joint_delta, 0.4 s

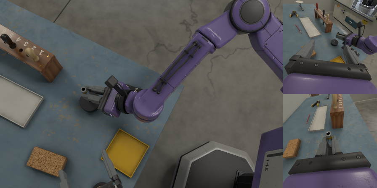R joints 113 30 58 102 13 70 84, 671 -106 958, 91 -2 -42, -3 -100 -1, 17. L joints 155 41 29 117 22 -3 106, 575 95 1082, 65 -65 -40, -71 -70 -2, 94. Torso joints 663. Camera 444 73 1700, 9 -29 -95, -95 -32 0

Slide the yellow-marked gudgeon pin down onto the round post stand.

R493493498499490505509483
